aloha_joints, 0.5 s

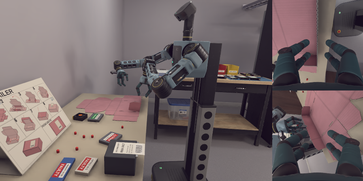R joints 47 51 -47 65 121 -98 69, 467 -259 137, -26 81 -53, 32 -45 -84, 45, tips 18 -31 131, 19 31 131, -19 31 131, -19 -31 131. L joints 45 15 -71 119 43 -110 76, 335 -14 104, 15 -3 -99, -97 16 -16, 37, tips 19 26 131, 19 -27 131, -19 -26 131, -19 27 131. Torso joints 770. Base. Camera 497 1247 464, -9 -96 -25, -100 8 3
[0.791, 0.259, -1.241, 2.072, 0.743, -1.923, 1.325, 0.33, 0.019, 0.026, 0.131, 0.019, -0.027, 0.131, -0.019, -0.026, 0.131, -0.019, 0.027, 0.131, 0.813, 0.892, -0.817, 1.133, 2.106, -1.716, 1.210, 0.40, 0.018, -0.031, 0.131, 0.019, 0.031, 0.131, -0.019, 0.031, 0.131, -0.019, -0.031, 0.131, 0.770, 0.000, 0.000, 0.000]

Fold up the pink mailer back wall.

[0.795, 0.296, -1.357, 2.020, 0.675, -1.779, 1.349, 0.22, 0.019, 0.020, 0.131, 0.019, -0.021, 0.131, -0.019, -0.021, 0.131, -0.019, 0.020, 0.131, 0.813, 0.889, -0.819, 1.129, 2.103, -1.717, 1.207, 0.41, 0.018, -0.031, 0.131, 0.019, 0.030, 0.131, -0.019, 0.031, 0.131, -0.019, -0.031, 0.131, 0.771, 0.000, 0.000, 0.000]
